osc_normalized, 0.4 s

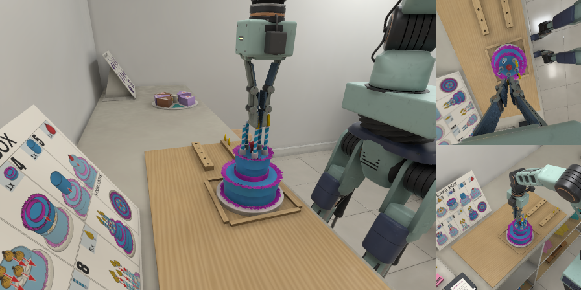R 468 51 225, 1 0 -100, -100 0 -1, 7. Base. Camera 708 508 383, -29 -87 -40, -95 31 2

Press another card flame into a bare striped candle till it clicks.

[-0.001, -0.001, 0.041, 0.000, 0.000, 0.000, 0.80, 0.000, 0.000, 0.000]
